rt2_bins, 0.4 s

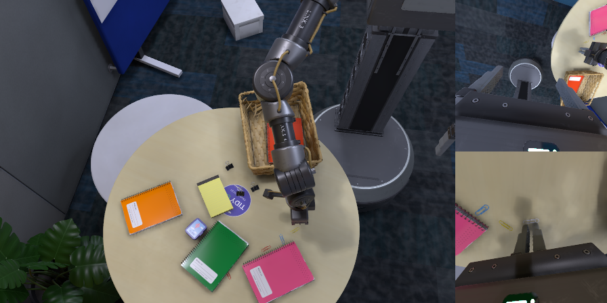R 577 -284 753, -2 12 -99, -99 -15 0, 8. L 518 34 1134, 0 0 -100, 0 -100 0, 110. Camera 972 -365 1879, -45 -14 -88, -17 98 -6

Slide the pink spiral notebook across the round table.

0 131 112 130 126 128 128 162 128 128 128 128 128 128 0
